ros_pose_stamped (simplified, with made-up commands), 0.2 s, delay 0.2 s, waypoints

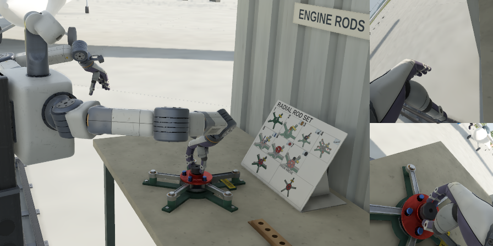R 503 -284 90, -1 0 -100, -5 100 0, 37, tips 13 20 124, 24 72 125, 6 72 125, -11 43 56, -22 42 51. L 470 450 202, 0 0 -100, -91 -42 0, 96, tips 15 12 123, 21 -106 124, 4 -106 125, -13 -107 122, -28 -104 102. Base. Camera -450 -1586 796, 54 78 -32, 83 -56 3
right_pose: {position: {x: 0.5032, y: -0.2838, z: 0.0900}, orientation: {x: 0.023, y: -1.000, z: -0.001, w: 0.004}}
right_gripper: {position: 0.0372}
right_thumb: {thumb_x: 0.0133, thumb_y: 0.0196, thumb_z: 0.1244}
right_index: {index_x: 0.0243, index_y: 0.0717, index_z: 0.1253}
right_middle: {middle_x: 0.0063, middle_y: 0.0720, middle_z: 0.1249}
right_ring: {ring_x: -0.0105, ring_y: 0.0433, ring_z: 0.0556}
right_little: {little_x: -0.0221, little_y: 0.0417, little_z: 0.0508}
left_pose: {position: {x: 0.4695, y: 0.4502, z: 0.2020}, orientation: {x: 0.843, y: -0.537, z: 0.002, w: 0.001}}
left_gripper: {position: 0.0960}
left_thumb: {thumb_x: 0.0151, thumb_y: 0.0120, thumb_z: 0.1231}
left_index: {index_x: 0.0211, index_y: -0.1056, index_z: 0.1242}
left_middle: {middle_x: 0.0040, middle_y: -0.1062, middle_z: 0.1253}
left_ring: {ring_x: -0.0125, ring_y: -0.1069, ring_z: 0.1215}
left_little: {little_x: -0.0281, little_y: -0.1044, little_z: 0.1022}
base: {forward: 0.0000, left: 0.0000, turn_left: 0.000}

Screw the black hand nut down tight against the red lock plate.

right_pose: {position: {x: 0.5036, y: -0.2830, z: 0.0899}, orientation: {x: 0.179, y: -0.984, z: -0.002, w: -0.003}}
right_gripper: {position: 0.0461}
right_thumb: {thumb_x: 0.0149, thumb_y: 0.0147, thumb_z: 0.1244}
right_index: {index_x: 0.0242, index_y: 0.0777, index_z: 0.1253}
right_middle: {middle_x: 0.0063, middle_y: 0.0776, middle_z: 0.1249}
right_ring: {ring_x: -0.0106, ring_y: 0.0425, ring_z: 0.0574}
right_little: {little_x: -0.0213, little_y: 0.0411, little_z: 0.0528}
left_pose: {position: {x: 0.4706, y: 0.4509, z: 0.2019}, orientation: {x: 0.844, y: -0.537, z: 0.002, w: 0.001}}
base: {forward: 0.0000, left: 0.0001, turn_left: 0.000}
